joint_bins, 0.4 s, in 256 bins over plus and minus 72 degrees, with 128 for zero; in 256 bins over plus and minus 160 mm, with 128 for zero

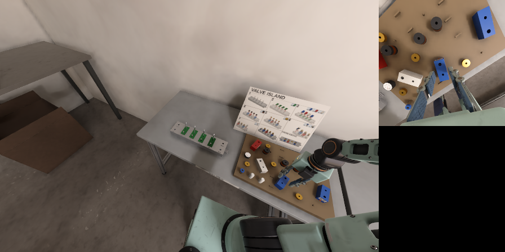R joints 65 33 41 127 -40 33 -147, 357 -189 66, 0 0 -100, -45 -89 0, 41. Torso joints 436. Base. Head 24 50. Camera -10 166 694, 59 26 -77, 40 -92 0

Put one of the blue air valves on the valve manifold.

121 134 120 128 120 122 135 76 128 128 128 128 128 128
